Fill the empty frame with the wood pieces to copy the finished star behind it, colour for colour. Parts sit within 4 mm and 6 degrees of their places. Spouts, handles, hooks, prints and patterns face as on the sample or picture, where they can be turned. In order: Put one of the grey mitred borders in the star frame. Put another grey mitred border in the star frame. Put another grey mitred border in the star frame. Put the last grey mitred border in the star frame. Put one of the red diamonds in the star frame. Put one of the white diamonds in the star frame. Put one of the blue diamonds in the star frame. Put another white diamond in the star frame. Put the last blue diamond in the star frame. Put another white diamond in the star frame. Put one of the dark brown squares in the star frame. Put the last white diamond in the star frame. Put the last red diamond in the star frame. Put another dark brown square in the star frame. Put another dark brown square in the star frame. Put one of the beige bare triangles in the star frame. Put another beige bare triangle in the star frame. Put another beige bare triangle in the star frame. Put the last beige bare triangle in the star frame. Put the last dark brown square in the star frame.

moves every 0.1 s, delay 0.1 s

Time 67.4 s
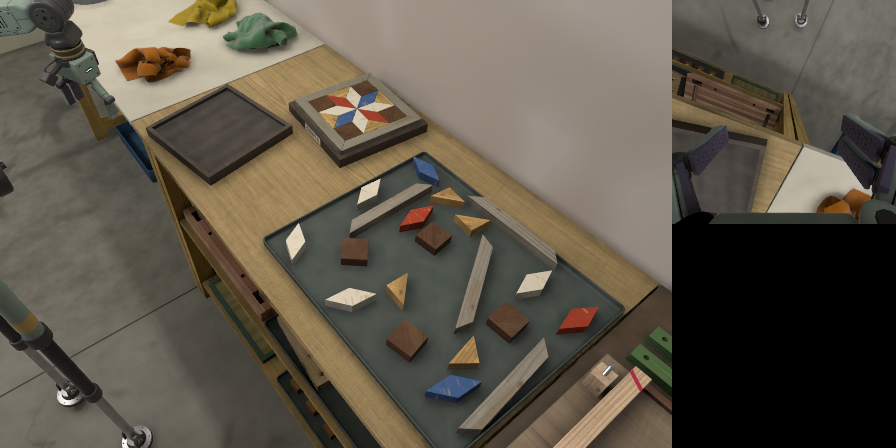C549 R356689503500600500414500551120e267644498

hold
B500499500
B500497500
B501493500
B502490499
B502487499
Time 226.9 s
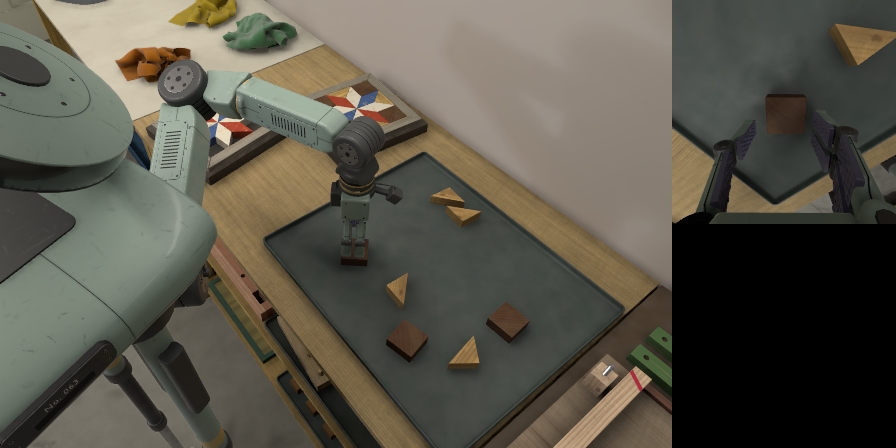C549 R509704416499600500492500400067e431647459

R500500500
hold
hold
R500504500
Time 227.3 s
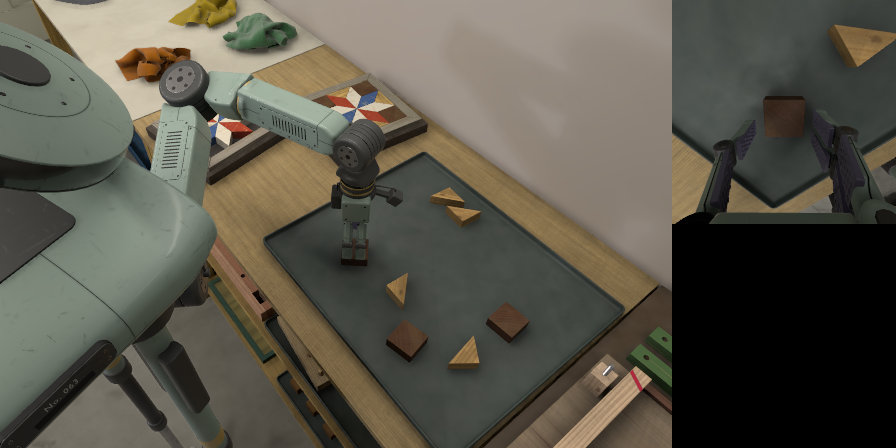C549 R509705416499600500492500400067e431648459

R501509500
R501513500
R500513500
R500509500
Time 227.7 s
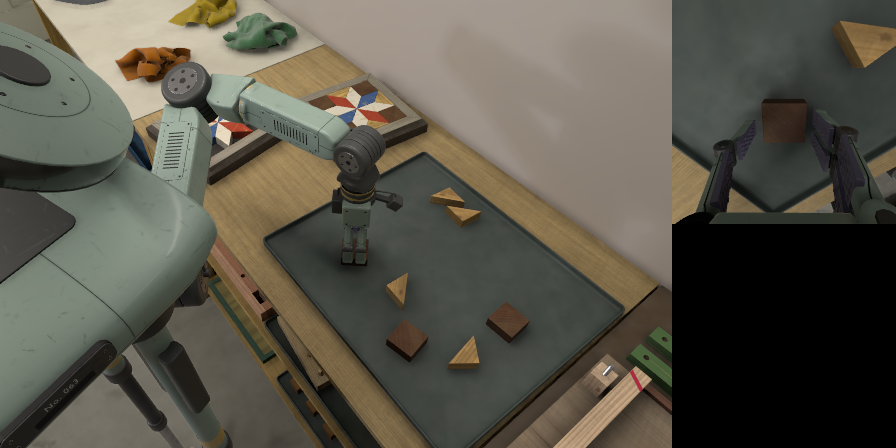C549 R509709416499600500492500400067e431649460

R500504500
hold
hold
R500500500500500500460
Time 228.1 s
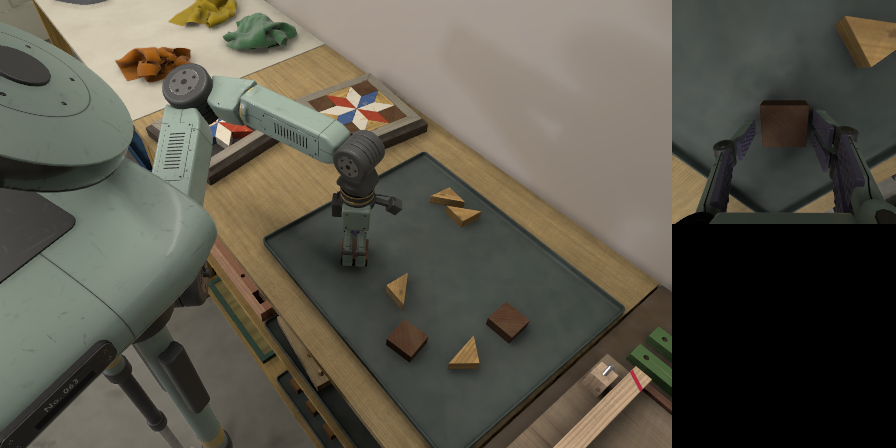C549 R509711416499600500492500400067e431650460

R500500500500500500460
R500500500500500500460
R500500500500500500460
R500500500500500500490
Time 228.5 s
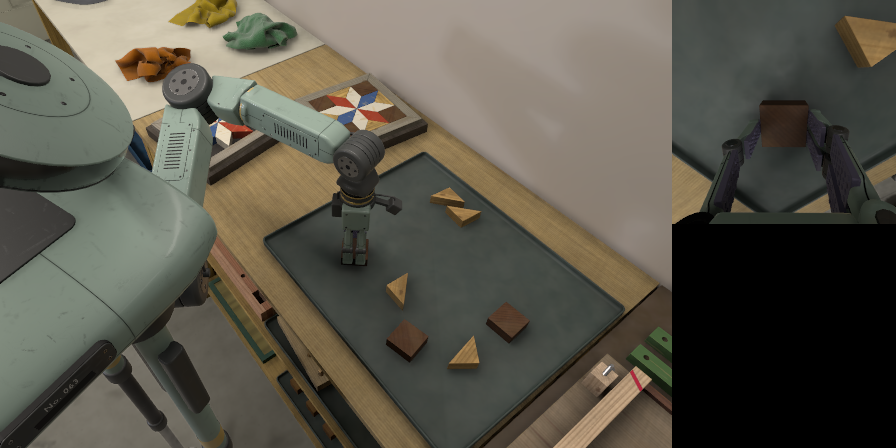C549 R509711416499600500492500400055e431650460

R500500500500500500490
R500500500500500500490
hold
hold
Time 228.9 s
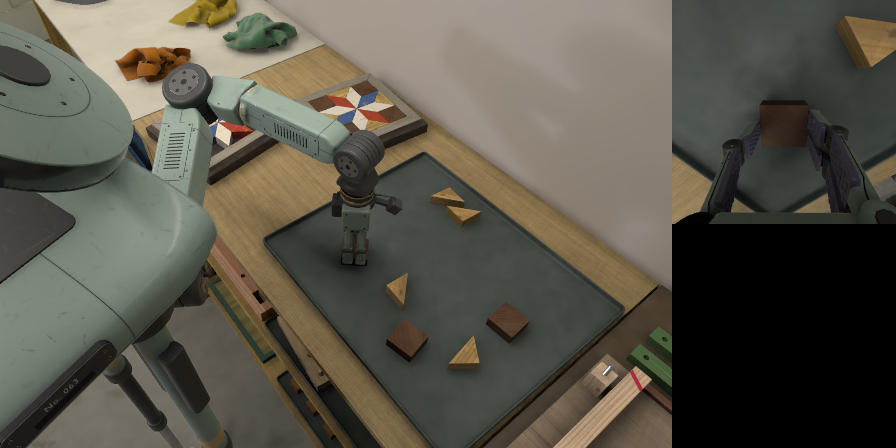C549 R509711416499600500492500400055e431650460

hold
R500491500
R499481501
R495470508500498500500
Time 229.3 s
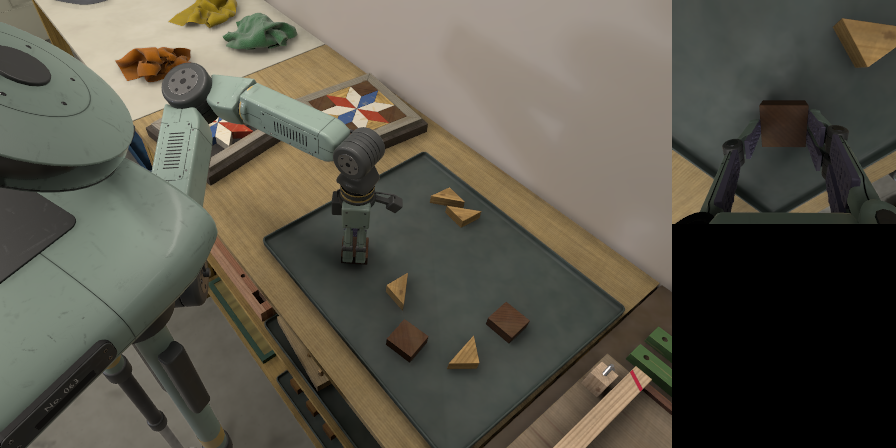C549 R509708416499600500492500400055e431649460

R490465517500496500500
R482472530500493500500
R475482541500490500500
R472492545500488500500
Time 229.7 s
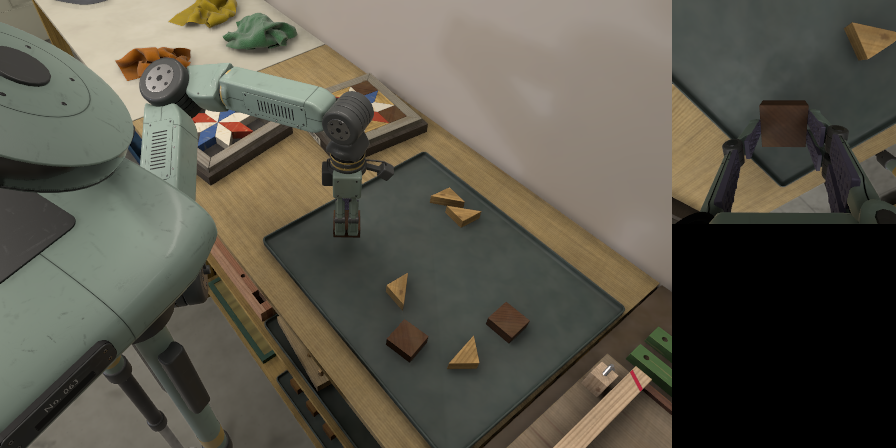C549 R504696425500600500500500400055e422645458

R471496547501488501500
R472499547501488501500
R471500548501488500500
R470500548500488500500
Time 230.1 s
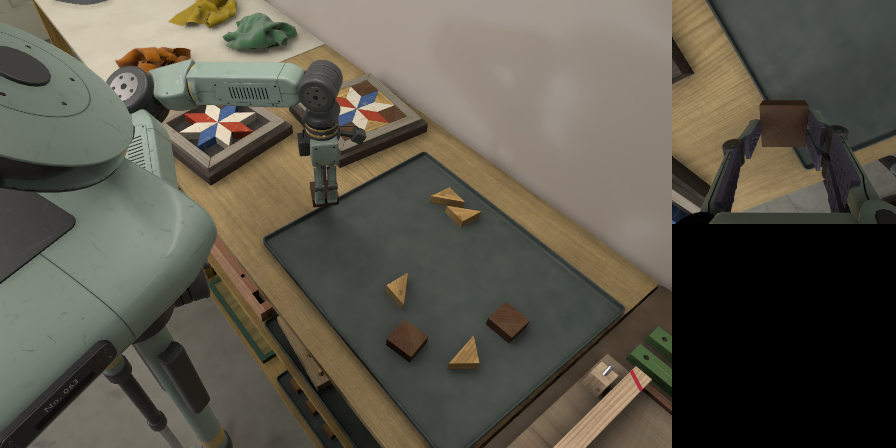C549 R493694443500600500515500401055e405648456

R471500547500488500500
R472500547501489501500
R472500547501489501500
R471500547501488500500
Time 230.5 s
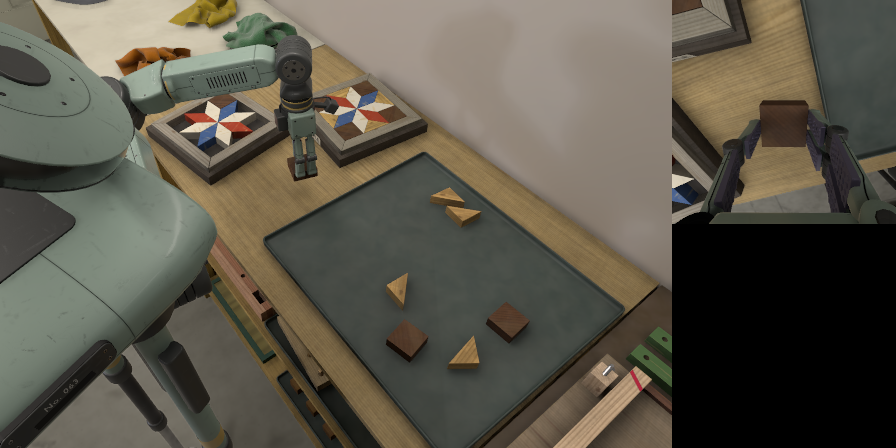C549 R481694463500600499532500405055e393651452

R471500547501488500500
R471500548501488501500
R472500546501488501500
R472500546501489500500
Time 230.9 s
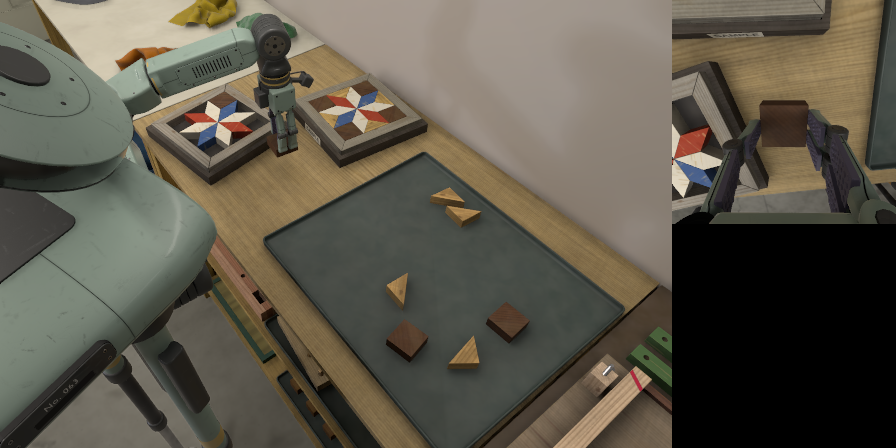C549 R467694486500600499550500414055e387653450

R471500548501488500500
R473502546501489500500
R474504544501489501500
R477507539501490501500
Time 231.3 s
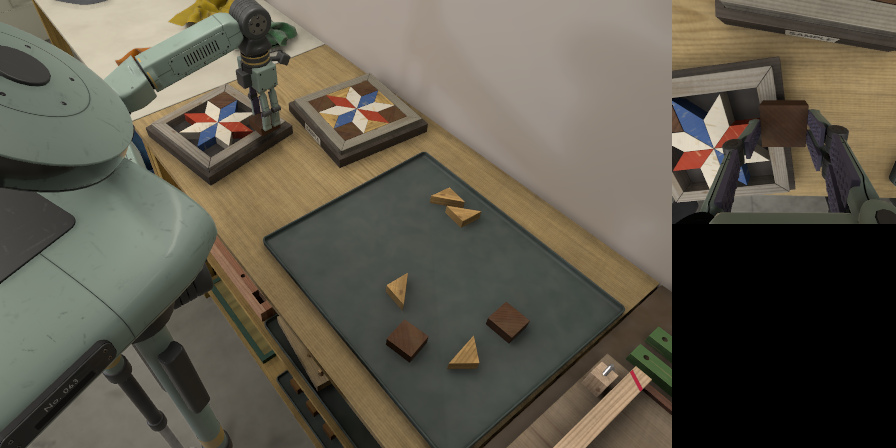C549 R454695506500600499564500424055e387654450

R482509531501493500500
R489511519501496500500
R495512509501498500500
R500508503
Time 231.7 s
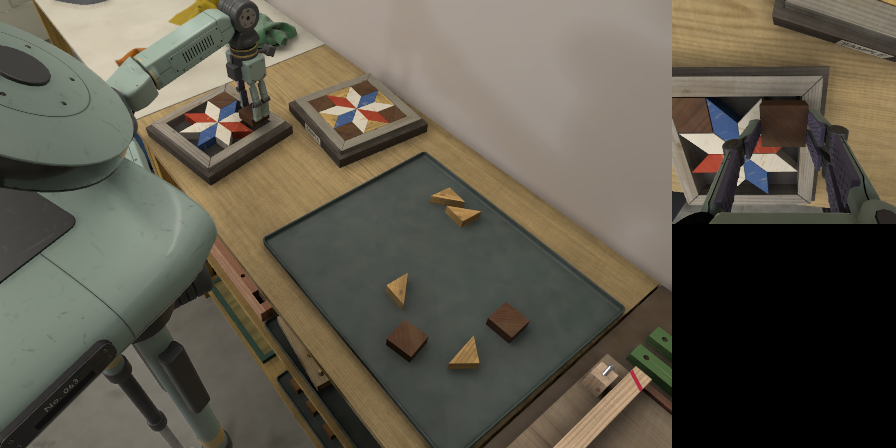C549 R447699518500600500571500430055e389656452

hold
hold
hold
R500501500500499500500
R500502499
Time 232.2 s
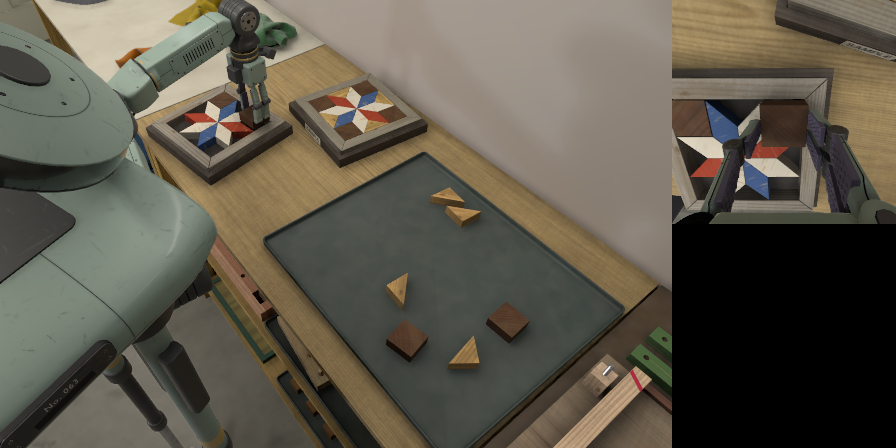C549 R447700518500600500572500430055e388657452

R500505499
R500507500e499506501
R500508500e498509501
R500509500e498508501
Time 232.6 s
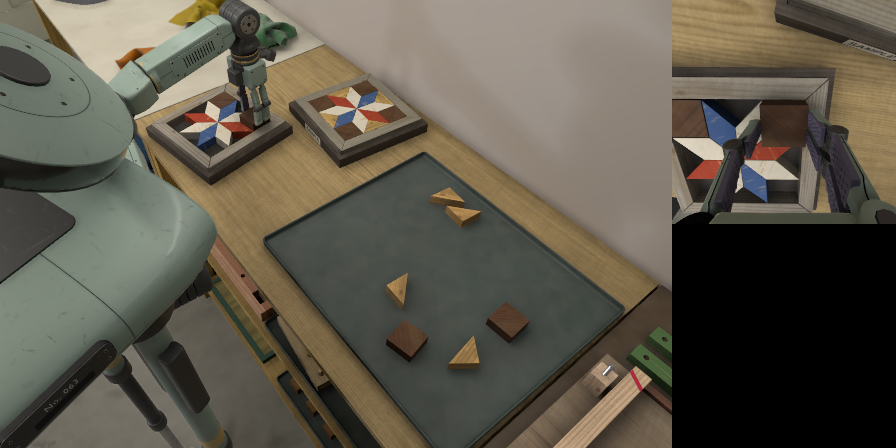C549 R447702518500600500572501431055e388658452

R500508500e498505500
R500506500e499502500
R500504500
R500503500
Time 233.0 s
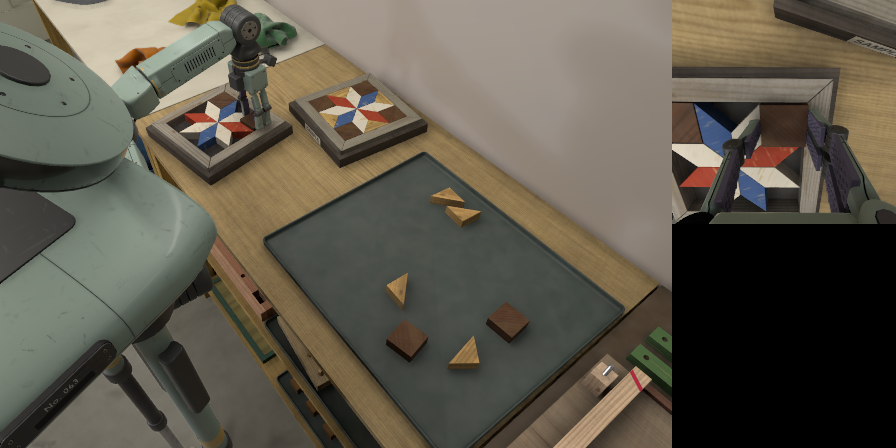C549 R447706518500600500572501431055e387661452

hold
hold
hold
R500500500500500500510
R500500500500500500506
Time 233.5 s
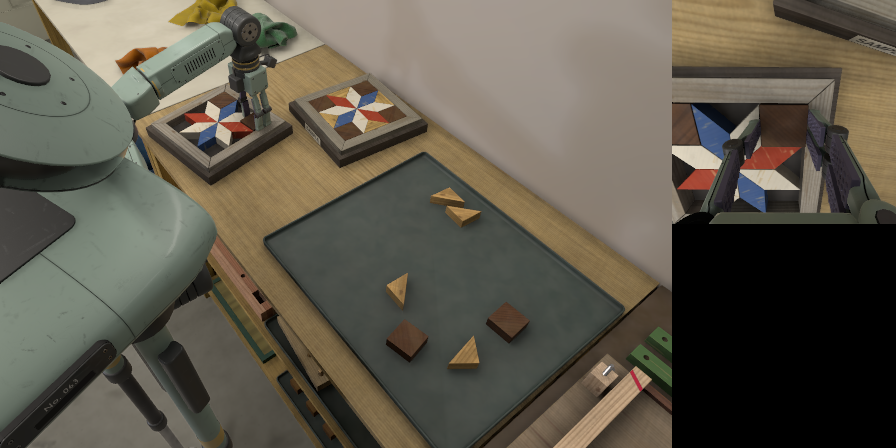C549 R447706518500600500572500431055e387661452

hold
hold
hold
hold
R502493498
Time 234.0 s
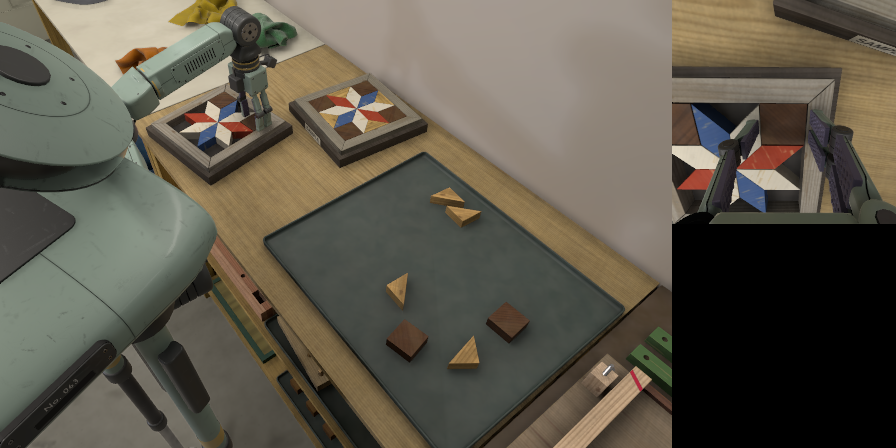C549 R447706518500600500572500431061e387661452

R506486493500500500507
R517485482
R527489471500501500500
R534493464
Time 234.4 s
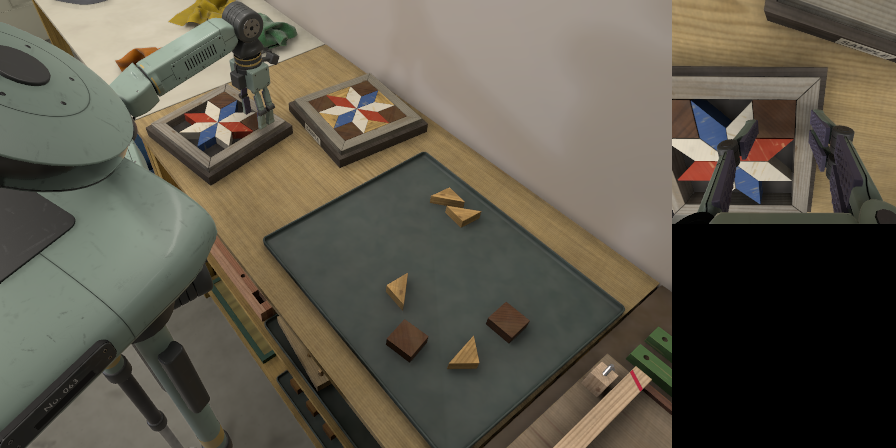C549 R451702514500600500572500431065e388659452

R537496460
R537498460499501500500
R537499460
R537500460
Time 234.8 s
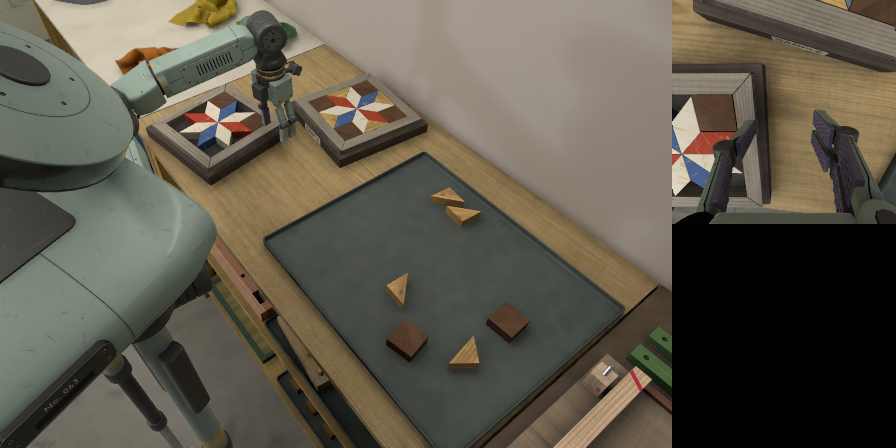C549 R466700498499600501571501430068e390656452

R538501460499501500500
R537501461
R537500460500501499500
R537500461500501499500
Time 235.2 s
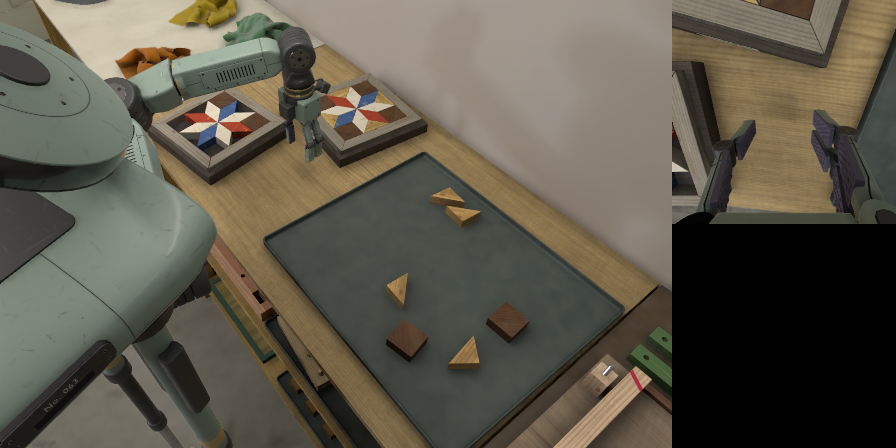C549 R482700480499600500570501429068e397653455

R537500461
R536500461499501500500
R537500460
R538500459e536496506
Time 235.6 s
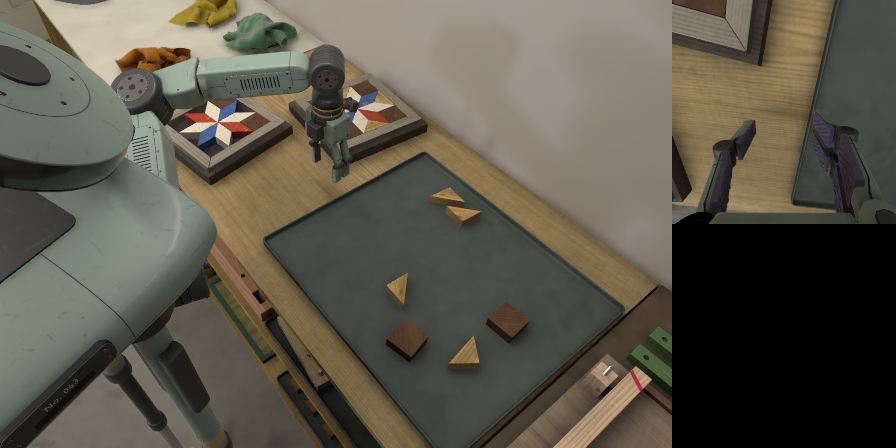C549 R497700463499600501569501428068e408650457

R537501460500501500500
R537501460
R536500461499501499500
R536500461499501499500
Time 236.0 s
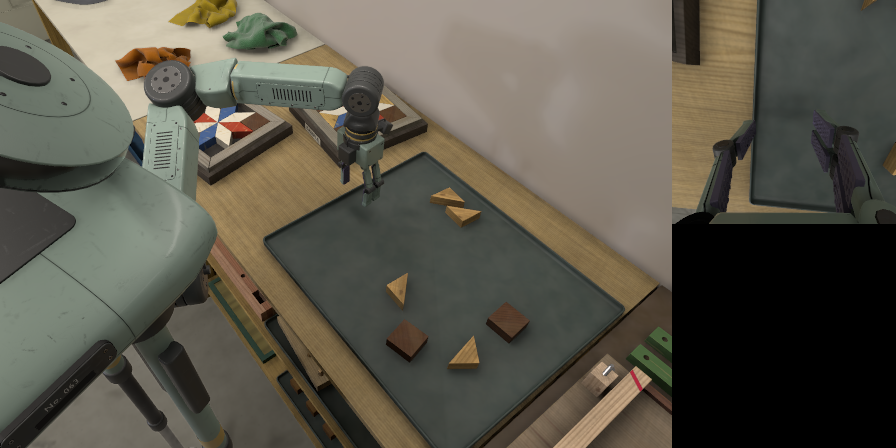C549 R514700446499600501568502427068e425647459

R536500461
R538500460500501499500e547506497
R537500461e549513496
R537501460499501500500e549508491
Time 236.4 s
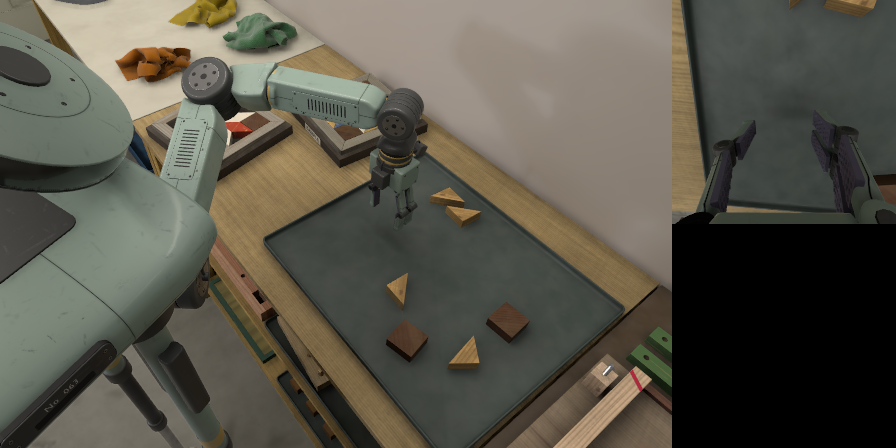C549 R529700429499600501568501426068e444646457

R536500461500501500500e546501486
R537499460
R537500460500501499500
R538501460
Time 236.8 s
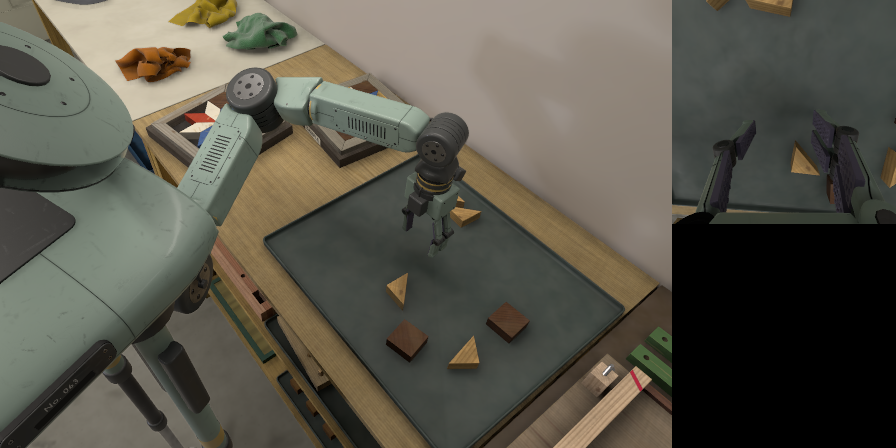C549 R545700411499600500567501425068e465648452

R537501461500501499500
R537500460
R536500461500501499500
R536501461
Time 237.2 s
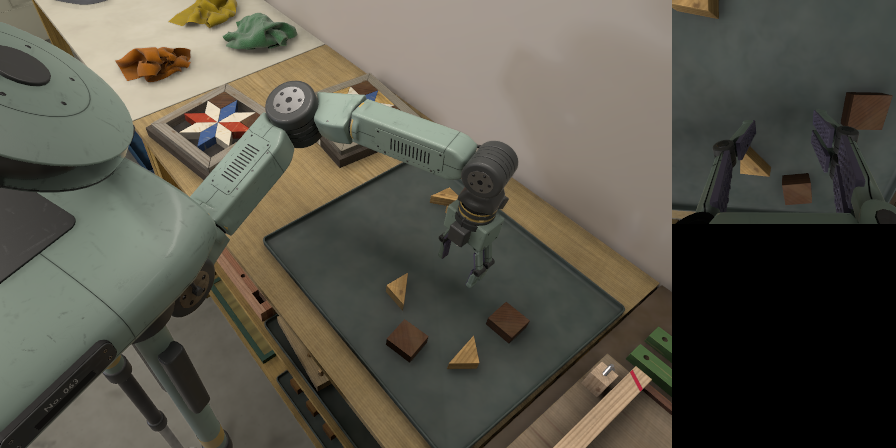C549 R561701394499600500566501425068e484647440

R534504463500501499500
R530505468
R525507474500501499500
R516509484
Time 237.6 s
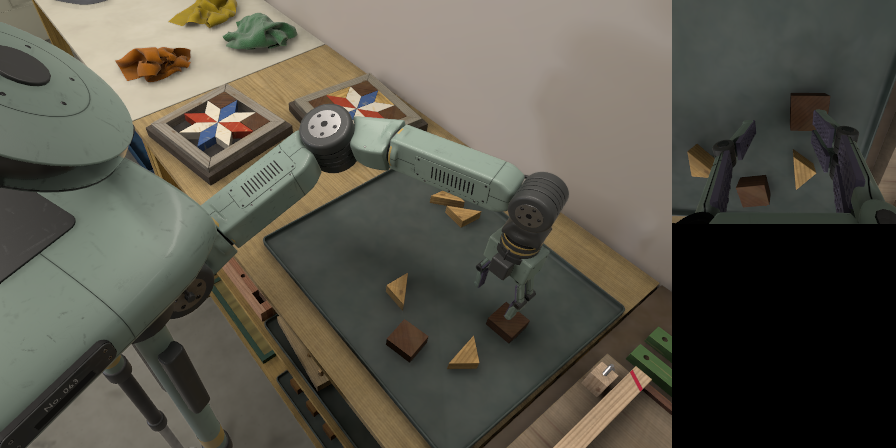C549 R576702378499600500565501424068e499649424

R509510491
R503506498
hold
hold
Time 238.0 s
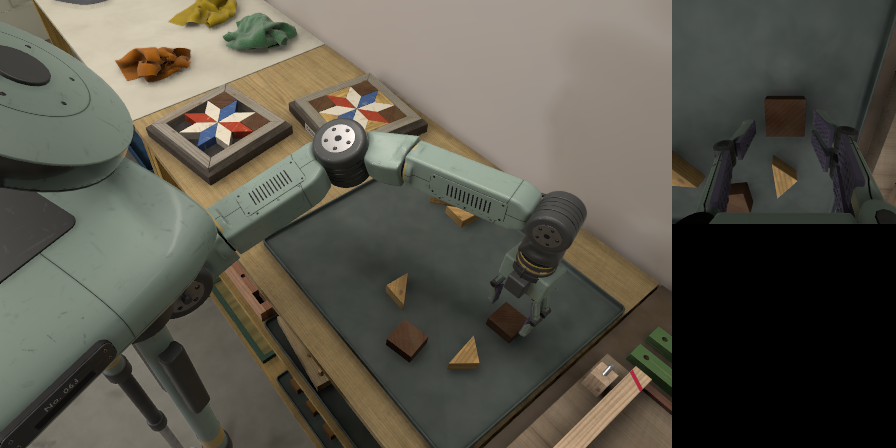C549 R580705373500600500564501423068e503652419

R500500500
R501501500
R501505499
R501509499
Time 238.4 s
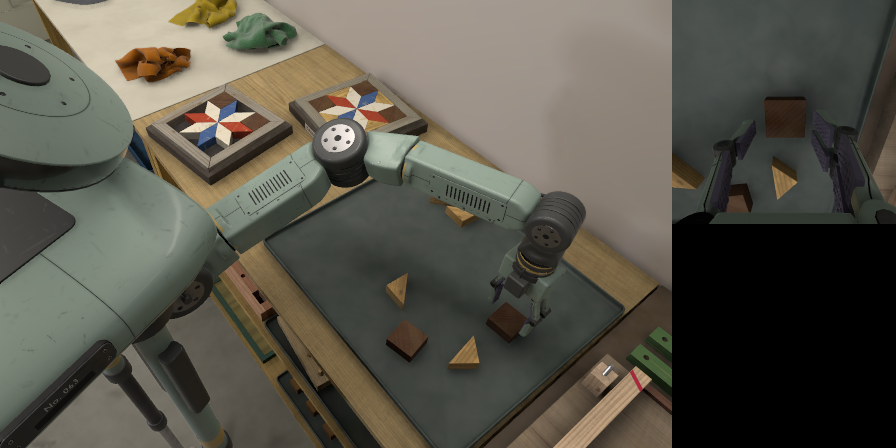C549 R580706373500600500564500423068e503652420

R501512499500499500500
R501512500
R500509500
R500504500
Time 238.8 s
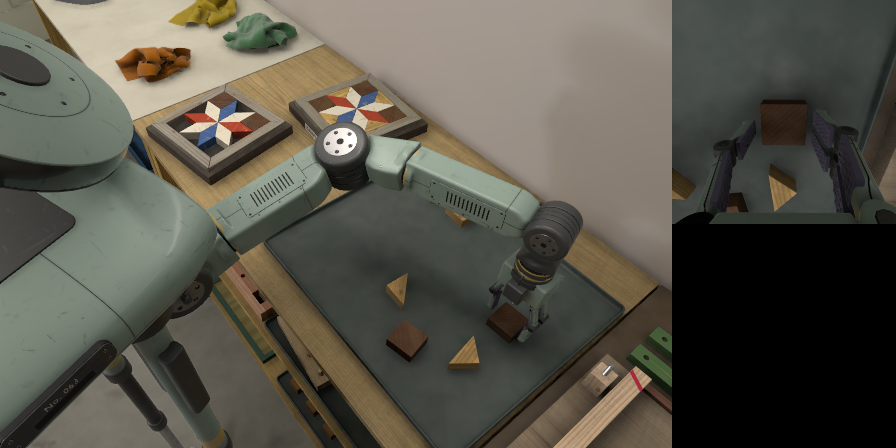C549 R581710373500600500565500424068e504654420

hold
hold
R500500500500500500460
R500500500500500500460
R500500500500500500460
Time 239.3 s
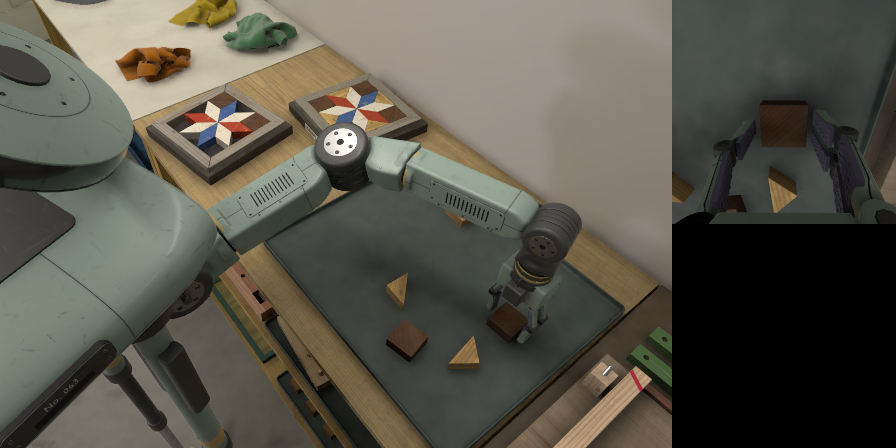C549 R581711373500600500565500424066e504654420

R500500500500500500460
R500500500500500500460
R500500500500500500490
R500500500500500500490
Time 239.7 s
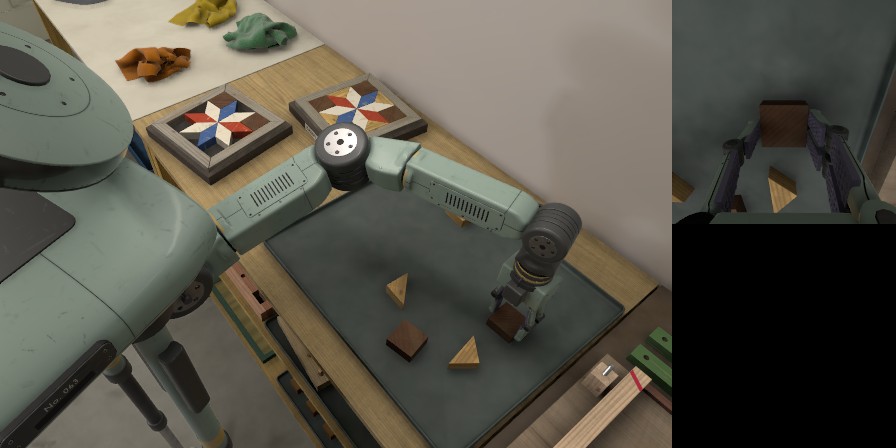C549 R581711373500600500565500424055e504654420

R500500500500500500490
hold
hold
hold
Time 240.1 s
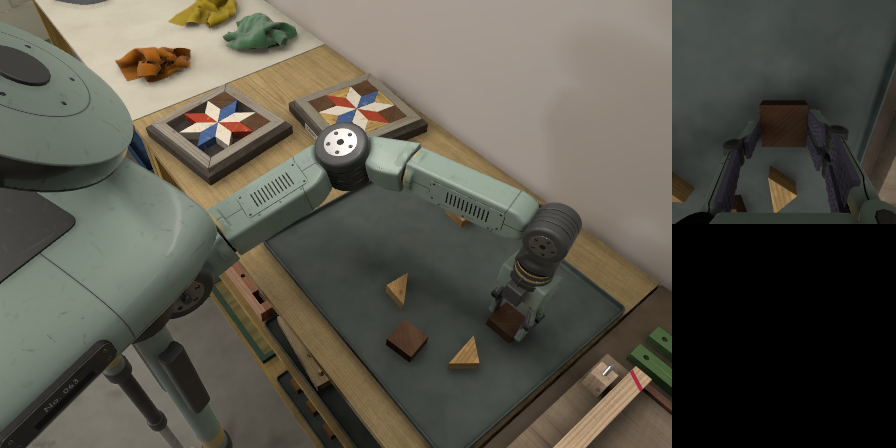C549 R581711373500600500565500424055e504654420

hold
R500491500
R499480501
R491469506
R482465514
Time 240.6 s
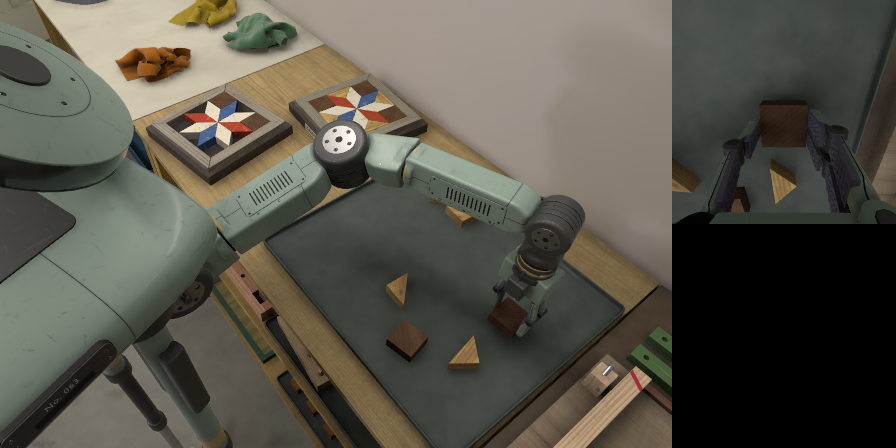C549 R580705373500600500565500424055e504652420

R470473524
R460483530499499501500
R456492534e461494539
R455496535500499501500e459498537
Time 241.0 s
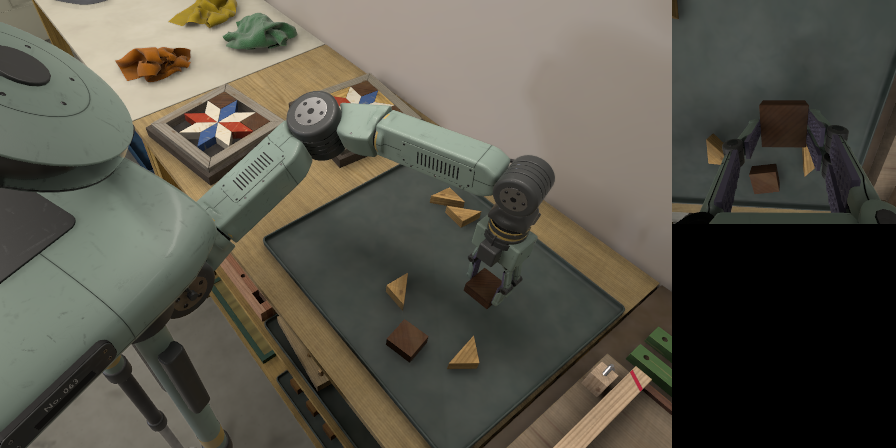C549 R566695384501600500566500424055e493645430

R454499535
R454500534
R455500534500499502500
R455500534
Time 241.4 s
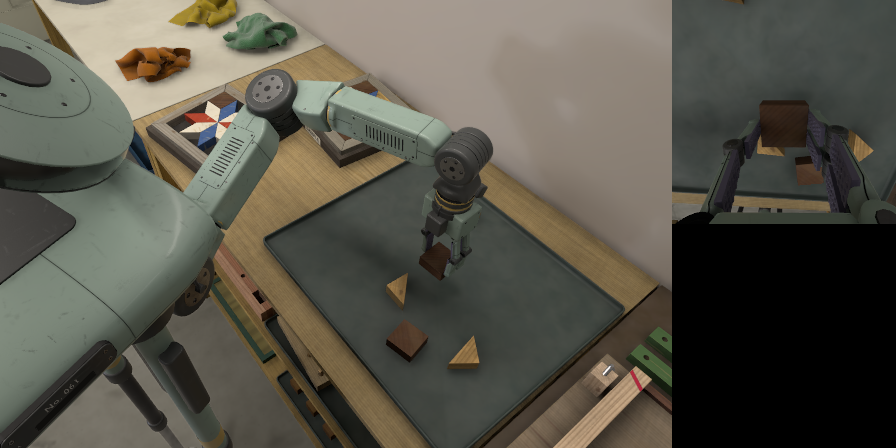C549 R547695399501600500566500425055e473644446

R454500535500499501500
R454500535
R455500535500499501500
R455501535e447511514
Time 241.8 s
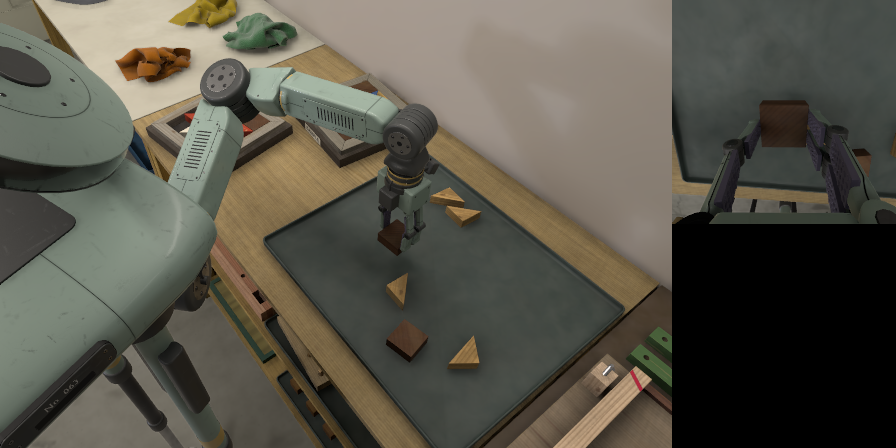C549 R527694414500600501567500426055e452644455

R455500535500499501500
R455500535
R454500535500499501500
R454500535
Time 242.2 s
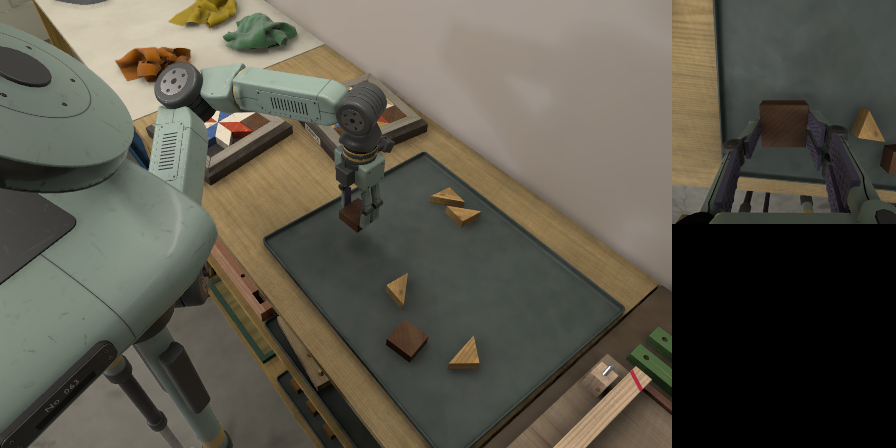C549 R508694429500600501568500427055e428649460

R454500536
R455500535500499500500e445502487
R454500535e445499482
R455500534500499501500e450496479
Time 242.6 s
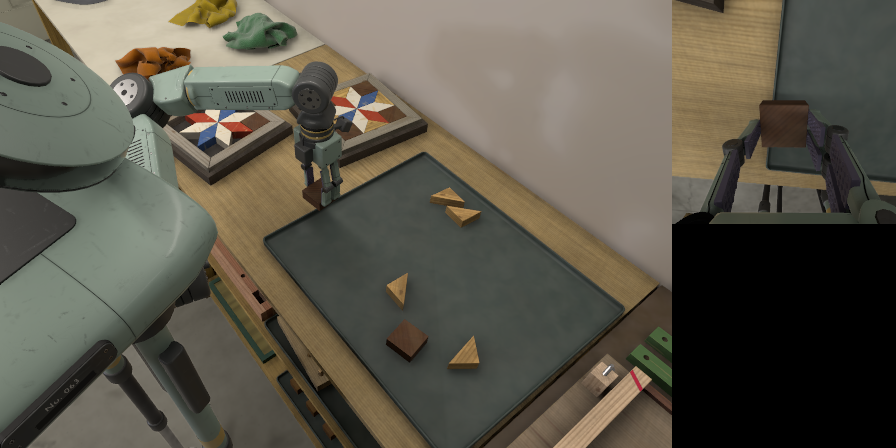C549 R488694444500600500569500428055e404653457

R456500534e456496477
R455500536500499501500e458501477
R454499535e462499475
R454499535501499500500e467496474
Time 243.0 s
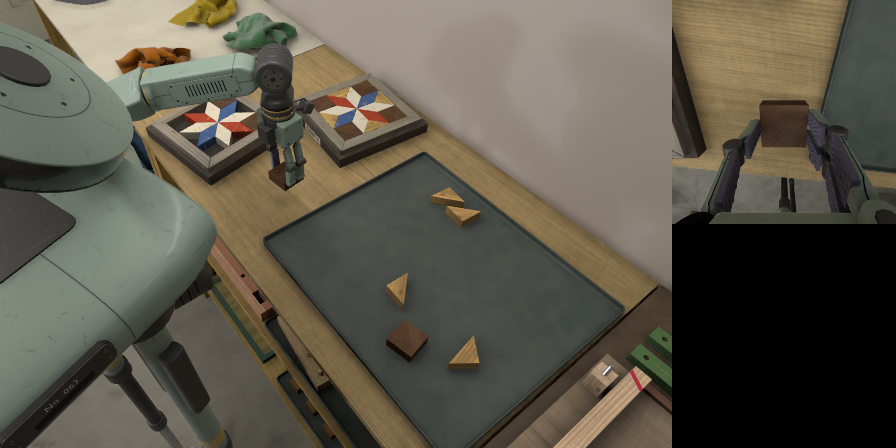C549 R469694459500600500570500429055e384652448

R455499534e471501477
R455500535500499501500e476507482
R455501535500499501500e480500481
R455501534e483492479
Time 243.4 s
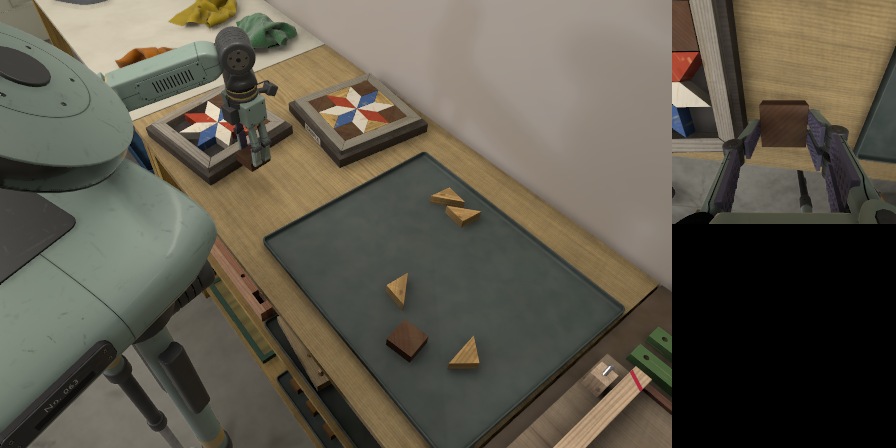C549 R450694474500600499571500429055e371653438

R456501534501499500500e486496483
R458503533e489505490
R463507529e491509494
R469509523501499501500e494509497
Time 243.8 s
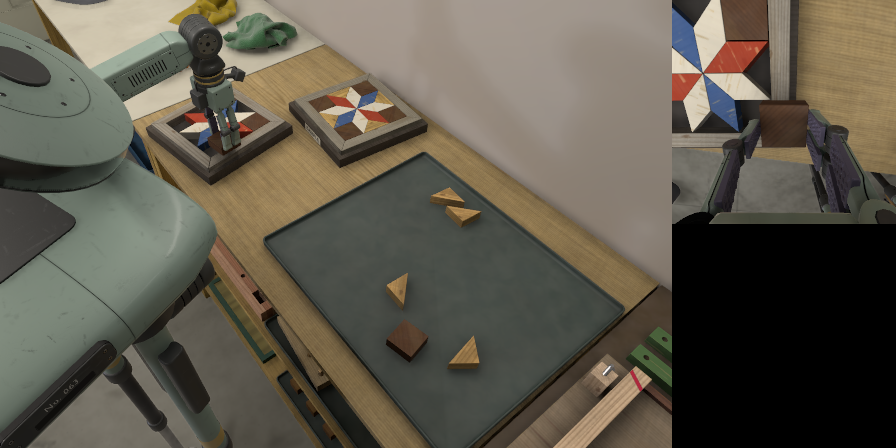C549 R431695488500600500572500430055e364653431

R481511514
R491512508
R498508503
R500503500500500500500
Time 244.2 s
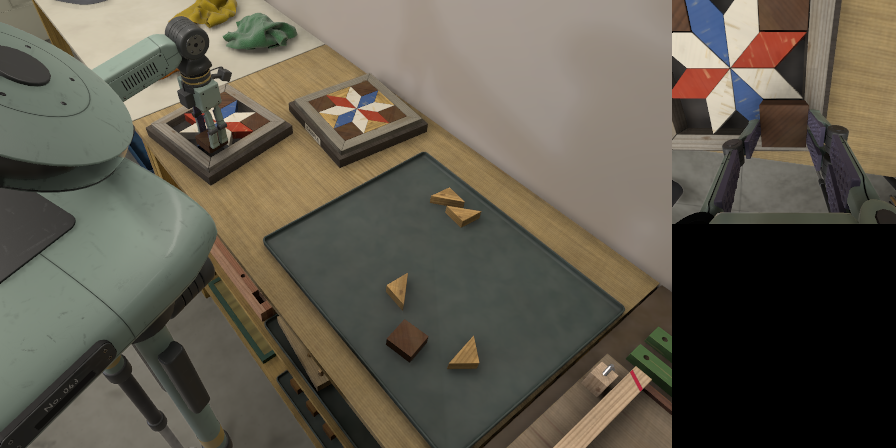C549 R424700494499600500572501431055e362657430

hold
hold
R500501500
R500503500
R500505500
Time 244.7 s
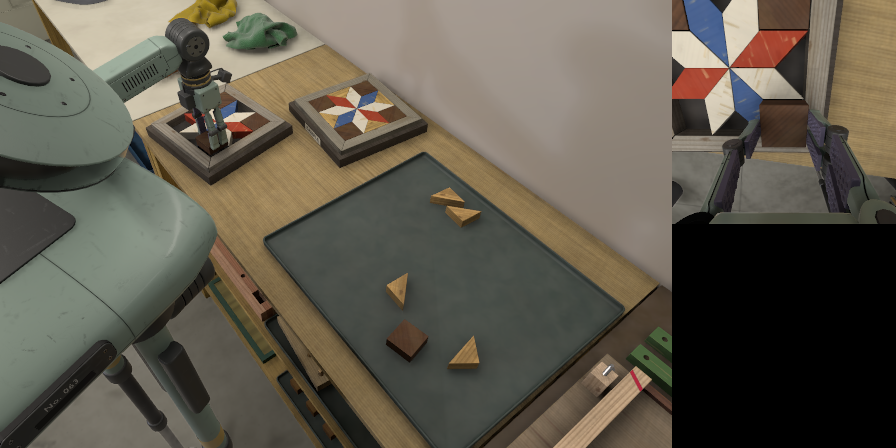C549 R424701493500600500572501431055e362657430

R500507500
R500508499
R500509499
R500507500
